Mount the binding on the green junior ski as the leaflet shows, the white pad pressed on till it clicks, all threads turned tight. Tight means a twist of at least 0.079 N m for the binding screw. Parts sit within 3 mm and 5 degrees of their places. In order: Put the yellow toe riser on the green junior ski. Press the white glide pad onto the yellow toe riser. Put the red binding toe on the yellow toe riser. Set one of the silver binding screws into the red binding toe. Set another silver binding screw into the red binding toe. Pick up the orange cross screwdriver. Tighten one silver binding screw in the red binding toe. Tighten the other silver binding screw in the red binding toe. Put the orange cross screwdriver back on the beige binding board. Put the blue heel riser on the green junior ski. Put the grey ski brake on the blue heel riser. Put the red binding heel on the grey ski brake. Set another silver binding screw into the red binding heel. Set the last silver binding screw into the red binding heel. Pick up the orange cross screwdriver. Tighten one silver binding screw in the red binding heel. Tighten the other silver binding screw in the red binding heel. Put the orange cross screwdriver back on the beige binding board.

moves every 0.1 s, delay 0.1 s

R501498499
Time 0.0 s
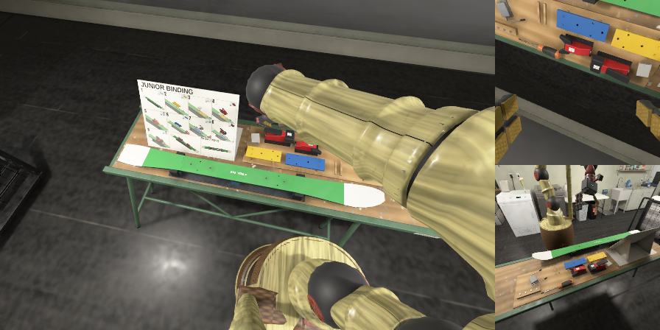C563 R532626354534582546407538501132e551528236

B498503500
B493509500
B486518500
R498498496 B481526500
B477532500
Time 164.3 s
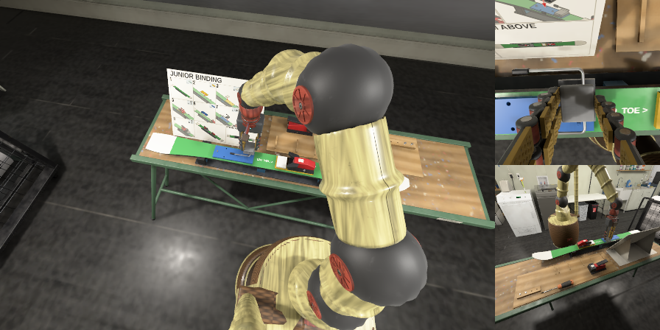C563 R501689371499600500598501481041e528549297

R497502482499500501500
R498503484
R499504490
R500503496
R501503499
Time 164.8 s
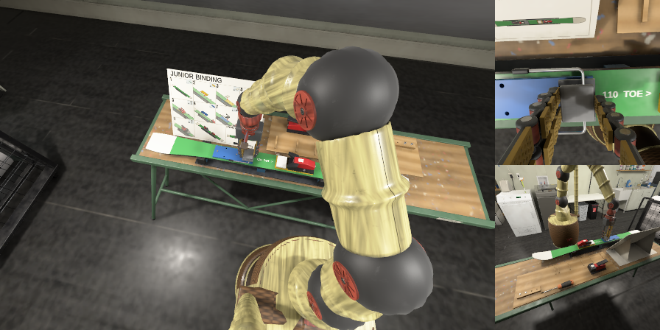C563 R500691364499600500598501480041e528548295

R501503500
R501504499
R501503498
R501501498
hold
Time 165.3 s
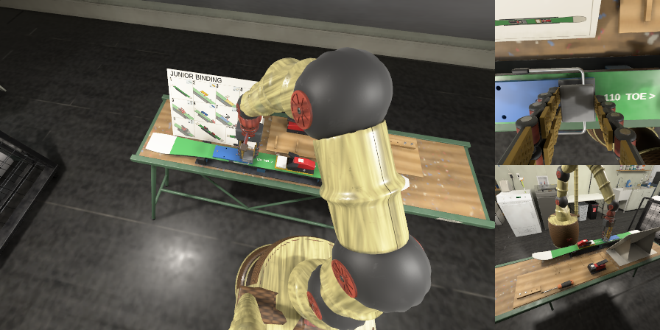C563 R500694364499600500598501480041e527549296

hold
R501500498499500500515
R501499498
hold
R501498498
hold
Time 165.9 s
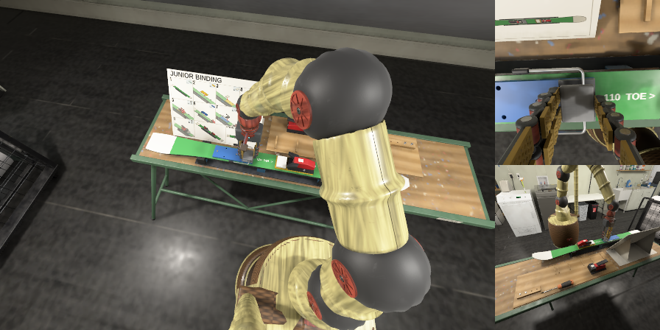C563 R500694364499600500598501480041e527549296

hold
hold
hold
R501491499
R503483500501502501500
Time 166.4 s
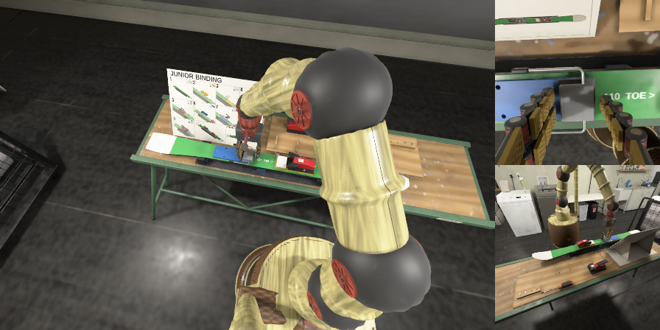C563 R500694364499600499598501480056e527549296

R513477507504509504500
R525477515507518506490
R535481524514524508500
R541487528519527509500
R543491529520528507500
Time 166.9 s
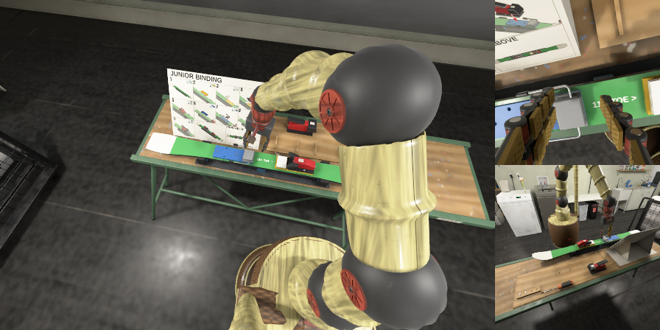C563 R509684371492599512591513459056e535543289

R544494529517528505500
R543497529511527504500
R544499530505527505500
R545501529502527507500
R545503528499527508500
